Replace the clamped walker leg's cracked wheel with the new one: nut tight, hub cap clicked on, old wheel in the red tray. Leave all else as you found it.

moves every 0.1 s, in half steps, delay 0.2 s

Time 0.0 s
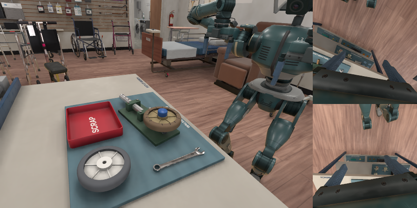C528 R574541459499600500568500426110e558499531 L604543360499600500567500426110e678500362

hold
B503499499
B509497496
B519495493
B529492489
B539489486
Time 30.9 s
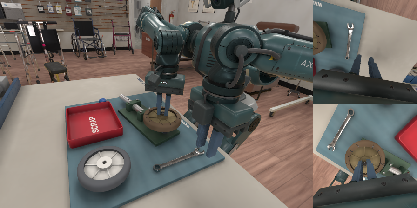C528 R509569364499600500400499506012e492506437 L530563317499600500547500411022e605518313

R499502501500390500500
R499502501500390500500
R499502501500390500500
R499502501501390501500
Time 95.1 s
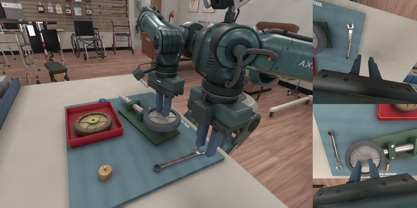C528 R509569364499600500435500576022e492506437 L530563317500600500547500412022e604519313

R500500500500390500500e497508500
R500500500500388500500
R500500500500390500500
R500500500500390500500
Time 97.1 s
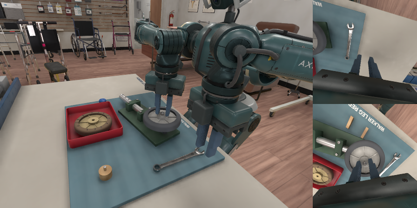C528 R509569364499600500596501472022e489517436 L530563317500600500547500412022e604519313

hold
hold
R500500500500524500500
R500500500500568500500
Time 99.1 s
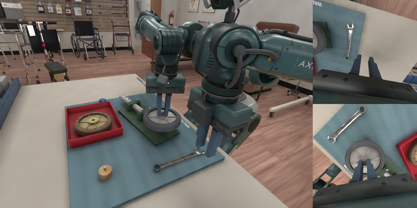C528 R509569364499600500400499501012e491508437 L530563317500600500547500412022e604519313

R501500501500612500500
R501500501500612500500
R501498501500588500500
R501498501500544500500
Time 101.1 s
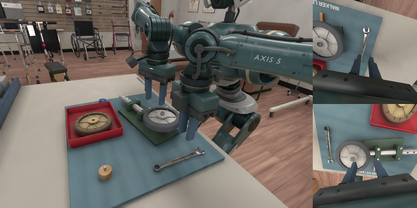C528 R501563374499600500420500560047e484502447 L522566333500600500547500412022e594516313

R447506569500442500500
R445508567501442501500
R445508567501442501500
R445508567503442500500
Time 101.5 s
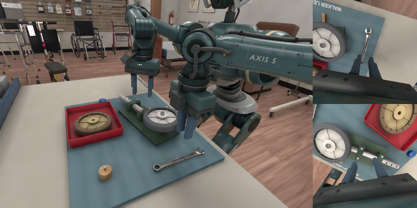C528 R489564388499600499402500521047e475504463 L521566334499600500547500412022e593516313

R447512566501442499500e482510569
R451526562500442500500e484520565
R456538555500442500500e485528555
R466542543503442500500e489530538
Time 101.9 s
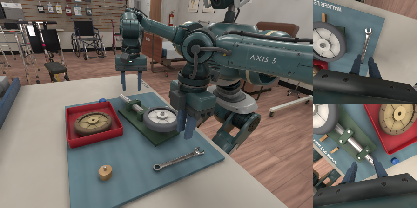C528 R477566403499600500402499479047e470507477 L521566334499600500547500412022e593516313

R476536527501446501500e493522525
R490520512500466500500 L500500500
hold
hold
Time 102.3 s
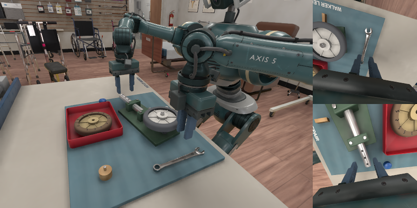C528 R470574412499600500419499441047e467512486 L521566334499600500547500412022e593516313

R501500499500500500500
L500504500
R500500500 L500522500
L500544500
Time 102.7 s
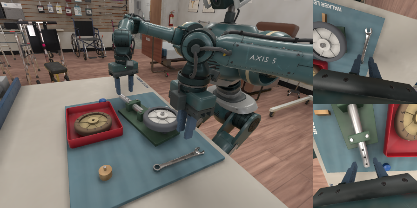C528 R469575412499600500422499437047e467513487 L521566334499600500547500412022e593516313

L499566501
L500580503
L501578501e496518498
L500564500
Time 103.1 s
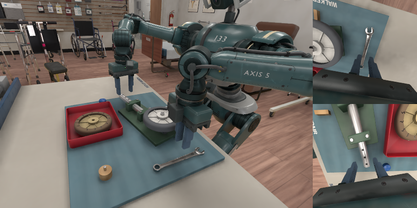C528 R469575412499600500422499437047e467513487 L521577335500600500547500412022e593519313

L499544499
L500528500
L500514500
hold
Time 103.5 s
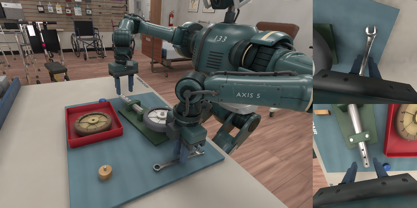C528 R469575412499600500422499437047e467513487 L521589334500600500547500411022e592522312

hold
hold
L500500500500500500478
hold
hold
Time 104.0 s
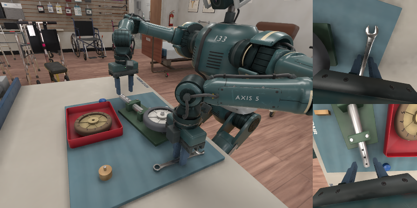C528 R469575412499600500422499437047e467513487 L521590335500600500547500412022e592523312

hold
hold
hold
R499524499 L500470500
R497548500500498500500 L500440500
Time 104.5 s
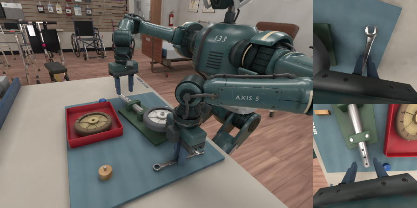C528 R469575412499600500422499437047e467513487 L521590335500600500547500412012e592523312

R497552500 L500414500
R500538500500498500460 L500406500
R500522500500500500460 L496410501500496500500
R500508500500500500460 L486428505500490500500e481468506
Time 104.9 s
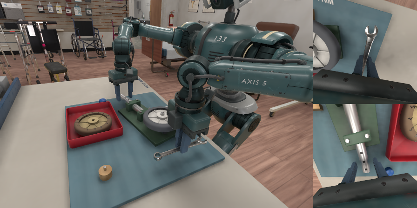C528 R469583412500600500423500436046e466517486 L521577335499600500547500412012e593520312

R500500500500500500467 L464458512500470500500e461470509
L447486517500450500500
L437502520501438499500
L433504522500438500500
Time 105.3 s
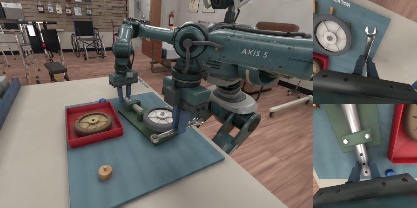C528 R469585412499600500423500436025e466518486 L516564336499600500560500420012e589514314

L438504519500444500500
L450502517500452500500
L471500510500472500500
L490500504499490501500
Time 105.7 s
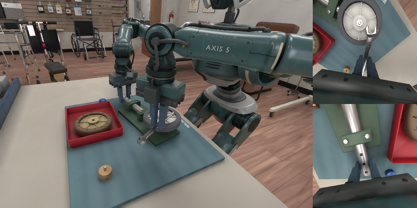C528 R469585412499600500423500436025e466518486 L503565340500600500588500452012e575512317

hold
hold
hold
hold
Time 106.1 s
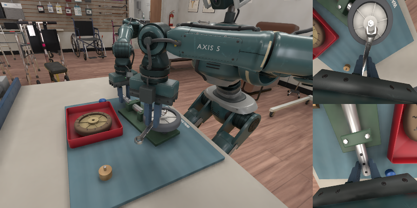C528 R469585412499600500423500436025e466518486 L500565341500600500591500460012e572512318

L499508499
L500518497
L500524497e501502499
L500522500
hold
L500504500
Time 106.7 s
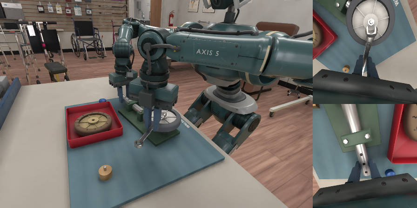C528 R469585412499600500423500436025e466518486 L500568341500600500591500460012e572512318

hold
hold
L501500501
L503500506
L502500511
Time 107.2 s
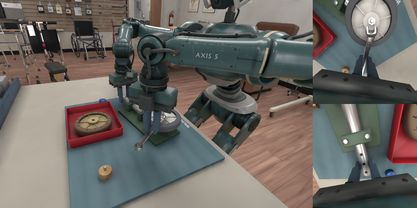C528 R469585412499600500423500436025e466518486 L500570341500600500591500459012e571513318

L502498517
L504498519
L504498516
L501500510
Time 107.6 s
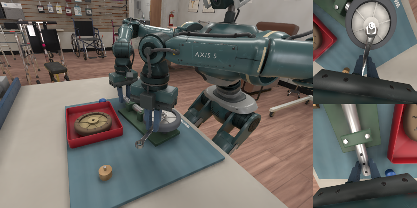C528 R469585412499600500423500436025e466518486 L500570343500600500591500459012e571513318

L501500504
hold
hold
hold
hold
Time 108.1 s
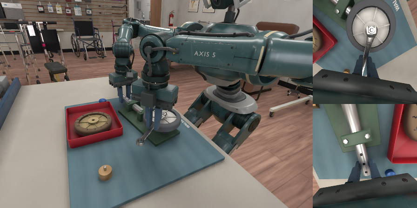C528 R469585412499600500423500436025e466518486 L501570345500600500591500460012e571512318

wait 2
L496500504500512500500
L488500508500524500500
L485500511501530499500
L485500511500530500500
L484500512501532501500
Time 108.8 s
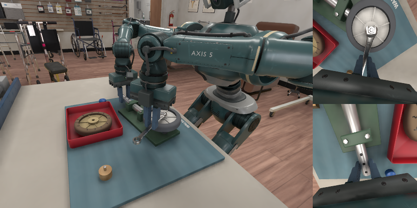C528 R469585412499600500423500436025e466518486 L499570346500600500587500451012e570513318

L484500515501534501500
L482498516501534501500
L484498518500536500500
L485500519501538501500
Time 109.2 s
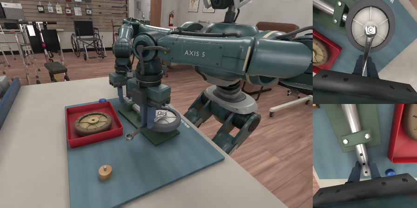C528 R469585412499600500423500437025e466518486 L496570347500600500577500436012e566513320

L488500522501536501500e486496508
L491500519503528500500
L494500517503518500500
hold
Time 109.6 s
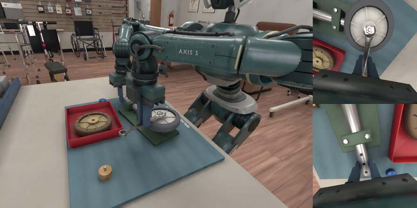C528 R469585412500600500422500437025e466518486 L494570349500600499565499424013e563513321

hold
L495498515504516502500
L494498517504518502500
hold
L495498515503514500500
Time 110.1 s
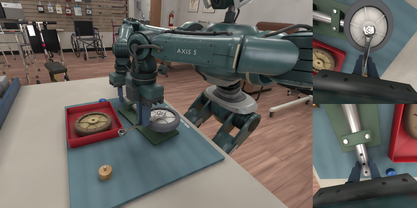C528 R469585413500600501422500437025e466518487 L494570349500600499563499422013e563513321

hold
hold
L497500517504516502500
L495500518504518502500
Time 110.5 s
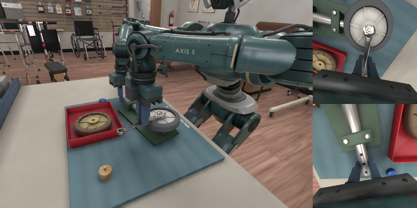C528 R469585413500600501422500437025e466518487 L493570350501600499561499421013e562513322

hold
L498500515504514502500
hold
hold
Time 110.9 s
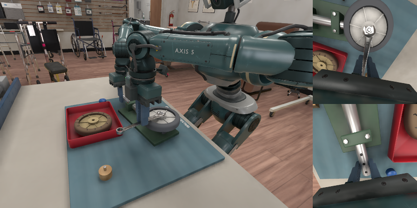C528 R469585413500600501422500437025e466518487 L493570350500600499559499419013e562513322

L497500517503516500500
L495498518503518500500
L497500517503518500500
hold
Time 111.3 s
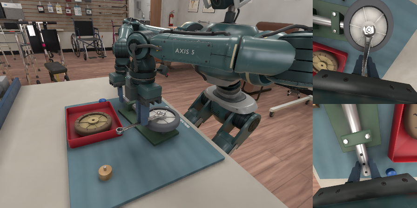C528 R469585413500600501422500437025e466518487 L493570350500600499558499418013e562513322

L498500515
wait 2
L498500518504516502500
L496500520504518502500
hold
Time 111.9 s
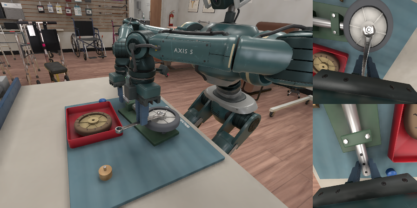C528 R469585413500600501422500437025e466518487 L492570351500600498555499417014e561513322

hold
hold
L502500511504502502500
L507500504504490502500
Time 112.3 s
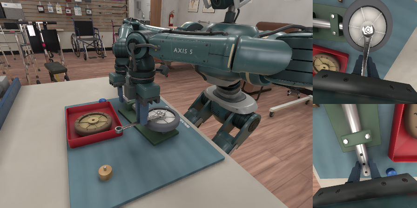C528 R469585413500600501422500437025e466518487 L492570351500600498553499415014e561513322

L510500499504480499500
L512500492504480499500
L501498480501486499500
R500500497499500501523 L487496468
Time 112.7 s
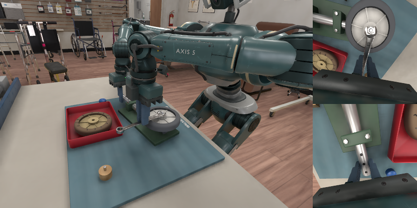C528 R469585412500600501423500436025e466518486 L493570350500600500563500422012e562513321

L485482473e494488505
L495468480500502500500
L525470482499508501500
L557486476499514501500
